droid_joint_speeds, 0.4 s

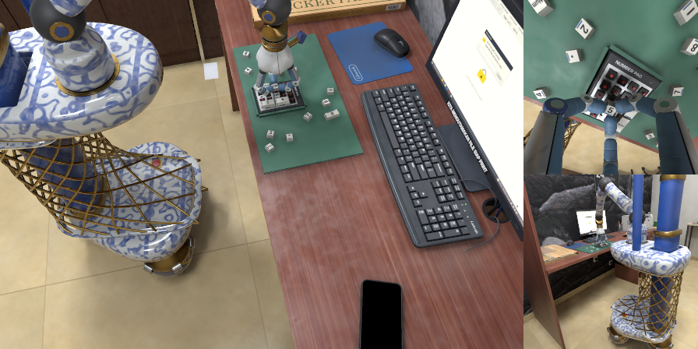R joints -17 43 -26 103 27 41 58, 525 -21 794, -1 0 -100, 15 -99 0, 15, tips 0 -15 132, 14 8 132, -14 8 132. Torso joints 485. Base. Camera 484 -822 1672, -1 52 -85, 100 -5 -4

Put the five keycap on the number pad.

[0.01, 0.01, 0.01, 0.02, 0.03, -0.04, 0.01, 1.00, 0.000, 0.000, 0.000, 0.000, 0.000, 0.000, 0.000, 0.000, 0.000, 0.000, 0.000, 0.000, 0.000]
